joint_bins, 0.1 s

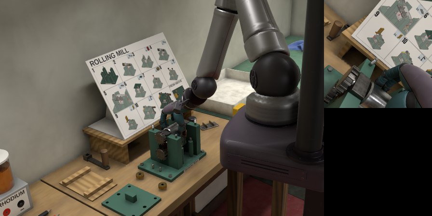R joints 51 51 25 129 0 -36 -34, 444 -146 119, 9 -7 -99, 98 -16 10, 32, tips 15 23 124, 24 70 125, 6 71 125, -10 43 56, -22 42 51. Torso joints 860. Camera -195 950 798, 48 -77 -42, -86 -50 -6

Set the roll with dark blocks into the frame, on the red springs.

128 130 127 127 127 127 128 45 128 128 128 128 128 128 128 128 128 128 128 128 128 128 128 128
